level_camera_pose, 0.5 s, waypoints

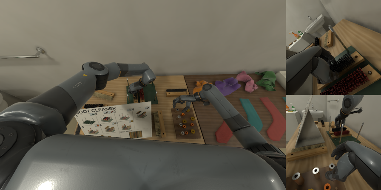R 263 661 269, -29 85 -44, -83 0 55, 49, tips 17 14 124, 26 79 125, 6 79 125, -13 40 67. L -64 680 425, 0 100 0, 100 0 10, 24, tips 16 -28 123, 25 -68 124, 6 -68 124, -14 -43 56. Base. Head 4 60. Camera 741, 0 87 50, 100 0 0
R566665317471585456417500555049t500500500i500500500m500500500r500500500 L484670356500600500600500510024t500500500i500500500m500500500r500500500 B500500500 E500500

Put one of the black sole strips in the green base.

R566665317471585456417500555050r500500499 L484673356500600500600500510008t502481494i500509498m500509497
